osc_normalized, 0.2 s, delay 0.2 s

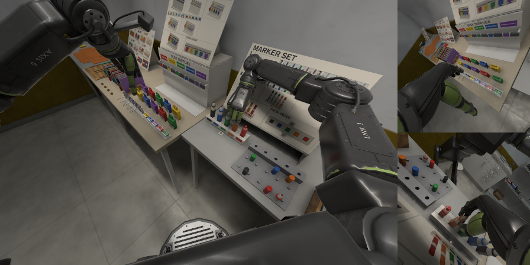R 493 -285 111, 0 -1 -100, -72 69 0, 12, tips 15 33 124, 24 61 125, 6 60 125, -10 40 61, -21 39 55. L 555 99 300, 0 0 -100, -100 0 0, 96, tips 15 12 123, 21 -106 124, 4 -106 125, -13 -107 122, -28 -104 102. Base. Camera 101 -17 525, 64 -14 -76, -21 -98 0

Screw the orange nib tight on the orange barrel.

[-0.003, 0.002, -0.002, -0.007, -0.003, -0.517, 1.00, 0.001, 0.008, -0.006, 0.000, 0.000, 0.000, 0.000, 0.000, 0.000, 0.001, 0.003, -0.010, -0.002, -0.001, -0.008, 0.000, 0.000, 0.000, 0.000, 0.000, 0.000, -1.00, 0.000, 0.000, 0.000, 0.000, 0.000, 0.000, 0.000, 0.000, 0.000, 0.000, 0.000, 0.000, 0.000, 0.000, 0.000, 0.000, 0.000, 0.000]
